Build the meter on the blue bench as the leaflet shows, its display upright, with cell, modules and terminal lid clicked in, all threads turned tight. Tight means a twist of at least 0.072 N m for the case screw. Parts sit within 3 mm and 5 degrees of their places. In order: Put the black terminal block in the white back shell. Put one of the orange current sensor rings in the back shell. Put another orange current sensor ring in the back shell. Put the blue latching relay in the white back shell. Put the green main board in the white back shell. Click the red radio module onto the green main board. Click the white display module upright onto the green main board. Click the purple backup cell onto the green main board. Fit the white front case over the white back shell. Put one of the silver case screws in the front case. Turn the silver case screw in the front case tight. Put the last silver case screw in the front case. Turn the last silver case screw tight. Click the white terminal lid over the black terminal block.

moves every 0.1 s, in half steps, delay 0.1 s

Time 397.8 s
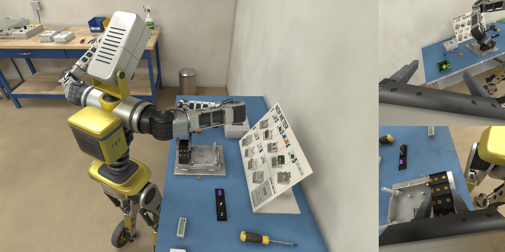C539 R492695444500574433400500500045e546632439 L422631563591535479464542417110e335643521

R502506496497500499500
R503508501496500500500
R502510503496500500500
R502512503497500499500
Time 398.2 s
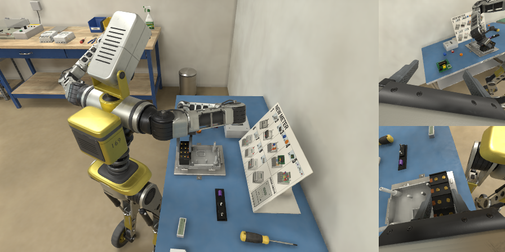C539 R493697444500573432400500500045e546633438 L422631563591535479464542417110e335643521

R499512503
R498512501
R498508501
hold
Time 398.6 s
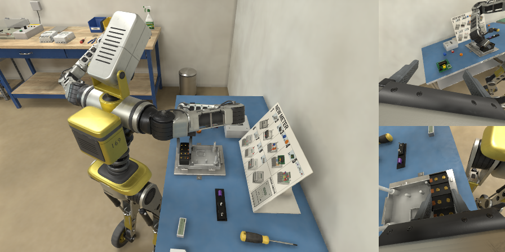C539 R492699444501572431400500500045e545635439 L422631563591535479464542417110e335643521

hold
R500500500500500500500
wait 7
R500500500500500500510
R500500500500500500509
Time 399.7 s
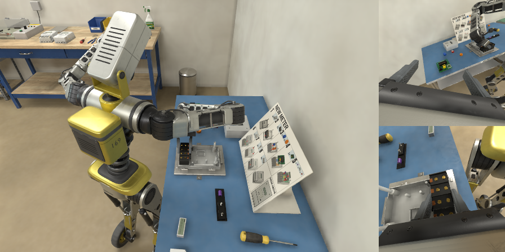C539 R492699444500572431400500500050e545635440 L422631563591535479464542417110e335643521

hold
hold
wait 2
R500478500
R500454500
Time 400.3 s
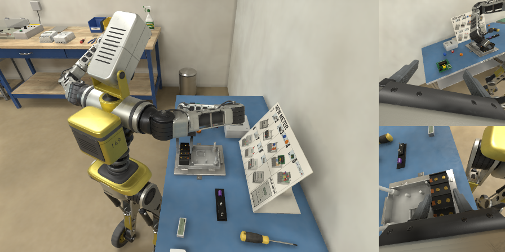C539 R492699444500572431400500500054e545635440 L422631563591535479464542417110e335643521

R500444500
R499450498
R500470500
R500490500
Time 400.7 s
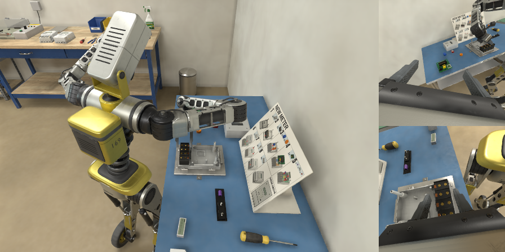C539 R492688444501572431400500500054e546630438 L422631563591535479464542417110e335643521

hold
hold
B500500497
B500500487
B500500472
